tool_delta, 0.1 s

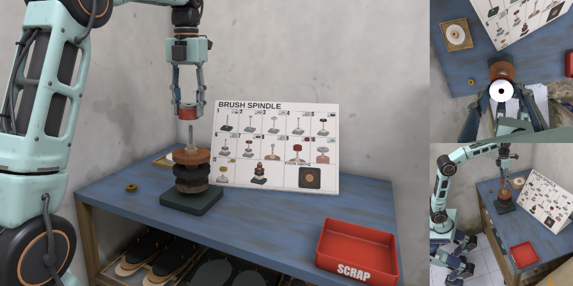R -72 158 783, 0 100 1, 92 0 -40, 56. Base. Camera 443, 0 31 95, 100 0 0

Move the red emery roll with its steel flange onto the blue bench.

R491478475500500491497 B500500500
